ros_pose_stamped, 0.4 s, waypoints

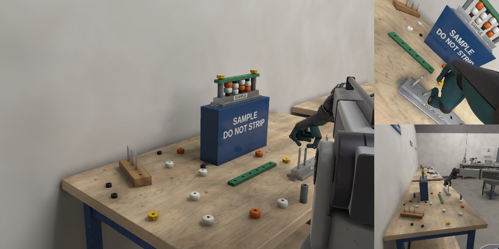R 321 -710 96, 0 0 -100, 99 -14 0, 4, tips 18 31 104, 18 65 105, 7 35 86, -8 31 76, -18 32 67. Base. Camera 37 550 526, 50 -82 -27, -85 -52 0
pose: {position: {x: 0.3213, y: -0.7098, z: 0.0963}, orientation: {x: 0.755, y: 0.655, z: 0.000, w: 0.002}}
gripper: {position: 0.0038}
thumb: {thumb_x: 0.0177, thumb_y: 0.0311, thumb_z: 0.1040}
index: {index_x: 0.0183, index_y: 0.0645, index_z: 0.1049}
middle: {middle_x: 0.0066, middle_y: 0.0352, middle_z: 0.0858}
ring: {ring_x: -0.0083, ring_y: 0.0307, ring_z: 0.0760}
little: {little_x: -0.0179, little_y: 0.0316, little_z: 0.0675}
base: {forward: 0.0000, left: 0.0000, turn_left: 0.000}

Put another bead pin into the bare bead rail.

pose: {position: {x: 0.4464, y: -0.6179, z: 0.1431}, orientation: {x: 0.755, y: 0.655, z: 0.000, w: 0.001}}
thumb: {thumb_x: 0.0176, thumb_y: 0.0312, thumb_z: 0.1039}
index: {index_x: 0.0183, index_y: 0.0645, index_z: 0.1048}
middle: {middle_x: 0.0058, middle_y: 0.0358, middle_z: 0.0871}
ring: {ring_x: -0.0083, ring_y: 0.0314, ring_z: 0.0782}
little: {little_x: -0.0181, little_y: 0.0328, little_z: 0.0711}
